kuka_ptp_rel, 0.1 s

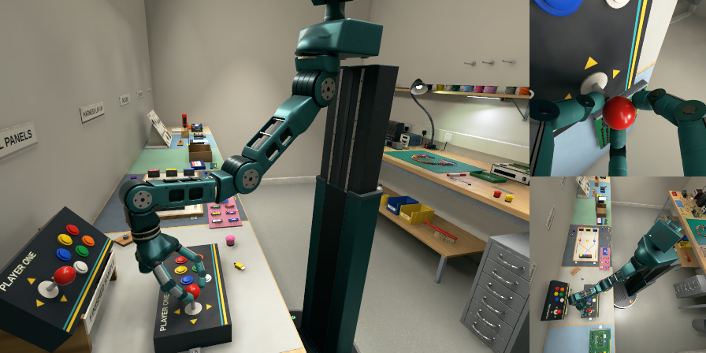R joints -8 43 54 7 -101 -119, 521 171 101, -46 58 -67, -42 53 74, 34, tips 0 -25 153, 22 13 153, -22 13 152. Torso joints 753. Base. Camera 639 679 553, -48 -81 -33, -87 50 4

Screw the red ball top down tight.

PTP_REL {A1 0.39, A2 -2.11, A3 4.16, A4 0.27, A5 -1.51, A6 4.33}
GRIP(14.5)
SET_thumb({thumb_x 0.0, thumb_y 6.0, thumb_z -1.7})
SET_index({index_x -6.1, index_y -4.0, index_z -2.7})
SET_middle({middle_x 7.1, middle_y -4.0, middle_z -2.7})
